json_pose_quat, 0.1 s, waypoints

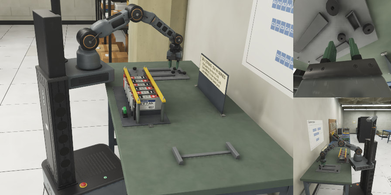R 627 -91 64, 0 -1 -100, 66 -75 0, 38. Base. Camera -577 -1650 739, 49 76 -42, 85 -52 4
{"arm": {"position": [0.627, -0.091, 0.064], "rotation": [0.002, 0.935, 0.354, -0.003], "gripper": 0.038}, "base": [0.000, 0.000, 0.000]}

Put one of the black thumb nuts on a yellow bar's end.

{"arm": {"position": [0.629, -0.090, 0.061], "rotation": [0.001, 0.934, 0.356, -0.004]}}
